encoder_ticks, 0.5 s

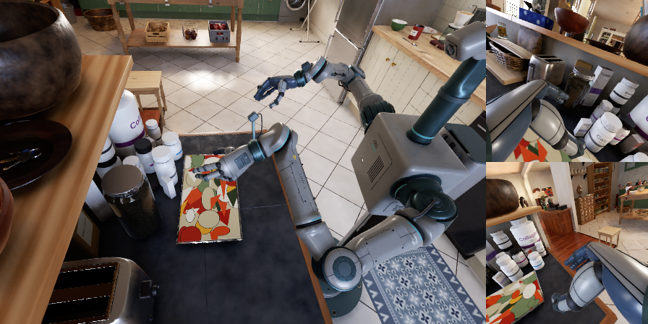R joints 151 91 56 137 -90 -77 132, 499 -223 227, 50 59 -64, 76 -65 0, 59, tips 15 10 122, 21 84 123, 4 85 123, -13 85 119, -28 87 105. L joints 74 33 122 106 -122 -119 173, 662 100 205, 76 -34 -55, -42 -91 -2, 82, tips 15 1 122, 23 -95 122, 6 -97 123, -9 -32 78, -19 -32 70. Torso joints 737. Camera 562 558 717, 0 -68 -73, -100 -6 6
3771,3089,2686,3611,1029,1167,3547,59,15,10,122,21,84,123,4,85,123,-13,85,119,-28,87,105,2888,2425,3437,3254,658,697,4013,82,15,1,122,23,-95,122,6,-97,123,-9,-32,78,-19,-32,70,737

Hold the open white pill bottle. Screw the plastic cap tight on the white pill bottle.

3770,3089,2685,3612,1028,1166,3548,59,15,10,122,21,84,123,4,85,122,-13,85,119,-28,87,105,2857,2424,3479,3283,665,656,4011,82,15,2,122,23,-95,122,6,-97,123,-9,-31,77,-18,-32,70,738
